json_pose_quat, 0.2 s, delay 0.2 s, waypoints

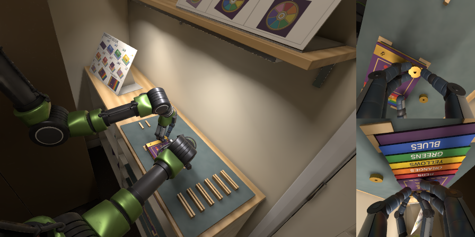R 563 116 937, -4 67 -74, -100 -5 0, 16, tips 0 -16 145, 12 16 146, -12 16 147. L 573 194 932, -2 -1 -100, 89 45 -2, 16, tips 0 18 144, 12 -16 146, -12 -15 146. Camera 263 -350 1527, 44 66 -61, 87 -48 11
{"right": {"position": [0.563, 0.116, 0.937], "rotation": [0.249, -0.675, 0.642, 0.263], "gripper": 0.016, "thumb": [0.000, -0.016, 0.145], "index": [0.012, 0.016, 0.146], "middle": [-0.012, 0.016, 0.147]}, "left": {"position": [0.573, 0.194, 0.932], "rotation": [0.006, -0.525, -0.851, 0.009], "gripper": 0.016, "thumb": [0.000, 0.018, 0.144], "index": [0.012, -0.016, 0.146], "middle": [-0.012, -0.015, 0.146]}}

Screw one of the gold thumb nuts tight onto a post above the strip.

{"right": {"position": [0.563, 0.116, 0.934], "rotation": [0.246, -0.677, 0.643, 0.260], "gripper": 0.017, "thumb": [0.000, -0.017, 0.145], "index": [0.012, 0.019, 0.148]}, "left": {"position": [0.574, 0.194, 0.933], "rotation": [0.004, -0.662, -0.750, 0.006], "gripper": 0.020, "thumb": [0.000, 0.019, 0.144], "index": [0.012, -0.019, 0.146], "middle": [-0.012, -0.017, 0.146]}}
